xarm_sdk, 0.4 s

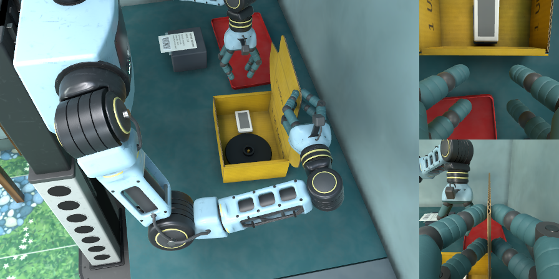R 477 -99 294, 4 100 0, 100 -4 3, 1, tips 19 -8 131, 19 9 132, -19 9 132, -19 -8 132. L 401 145 147, -1 -22 -97, -100 5 0, 34, tips 19 25 131, 19 -25 131, -19 -25 131, -19 25 131. Base. Camera 195 -658 1022, 8 55 -83, 99 -16 -1
right.set_servo_cartesian([477.0, -99.0, 293.5, 87.3, -88.4, -179.8])
right.set_gripper_position(5)
right.move_thumb(18.6, -8.3, 131.2)
right.move_index(18.6, 8.5, 132.0)
right.move_middle(-18.6, 8.7, 131.9)
right.move_ring(-18.6, -7.8, 131.9)
left.set_servo_cartesian([400.6, 144.7, 146.8, -179.9, -12.9, -92.9])
left.set_gripper_position(262)
left.move_thumb(18.7, 25.3, 131.0)
left.move_index(18.6, -25.2, 131.1)
left.move_middle(-18.6, -25.0, 131.0)
left.move_ring(-18.6, 25.2, 131.0)
base.move(0.0, 0.0, 0.0)

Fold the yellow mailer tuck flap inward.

right.set_servo_cartesian([461.5, -98.1, 290.8, 90.4, -69.2, -183.0])
right.set_gripper_position(3)
right.move_thumb(18.6, 13.4, 118.6)
right.move_index(18.6, -25.0, 108.6)
right.move_middle(-18.6, -25.0, 109.2)
right.move_ring(-18.6, 22.5, 110.7)
left.set_servo_cartesian([411.5, 164.3, 159.1, -179.4, -31.4, -91.0])
left.set_gripper_position(263)
left.move_thumb(18.7, 25.4, 131.5)
left.move_index(18.6, -25.3, 131.4)
left.move_middle(-18.6, -25.0, 131.4)
left.move_ring(-18.6, 25.2, 131.3)
base.move(-0.2, -0.1, 0.0)
